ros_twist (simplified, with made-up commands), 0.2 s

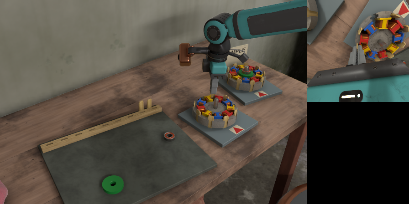R 391 -456 76, 0 0 -100, 27 96 0, 3. Camera 855 439 710, -22 -79 -57, -96 27 0

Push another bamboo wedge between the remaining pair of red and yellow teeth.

twist: {linear: {x: 0.001, y: 0.001, z: 0.003}, angular: {x: 0.02, y: 0.00, z: 0.00}}
gripper: {position: 0.015}
